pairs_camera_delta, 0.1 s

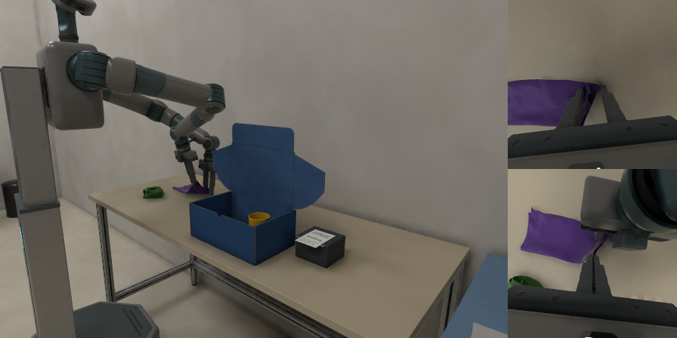R -306 58 1705, 19 89 41, 72 16 -68, 2. L -236 120 1747, -8 97 22, 72 21 -66, 36. Base. Camera 528, 0 -97 -23

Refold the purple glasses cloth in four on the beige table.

R: position x=+0 y=-1 z=+0 rotation rx=+0.0 ry=+0.0 rz=+0.0 grip=+1 | L: position x=-2 y=+1 z=+2 rotation rx=+0.0 ry=+0.4 rz=-0.5 grip=-2 | base forward=+0 left=+0 turn_left=+0.0
